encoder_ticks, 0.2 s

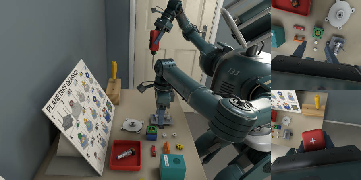R joints 146 78 -99 117 -71 98 -152, 371 -327 307, 48 13 -86, 27 -96 0, 42. L joints 104 34 -91 109 -77 93 -111, 406 102 113, 0 0 -100, -11 -99 0, 60. Torso joints 314. Base. Camera 577 743 576, -9 -88 -47, -100 9 3
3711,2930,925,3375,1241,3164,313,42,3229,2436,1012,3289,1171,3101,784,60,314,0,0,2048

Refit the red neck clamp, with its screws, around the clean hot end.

3711,2930,926,3374,1242,3165,314,32,3213,2512,995,3286,1143,3100,704,60,314,0,0,2048
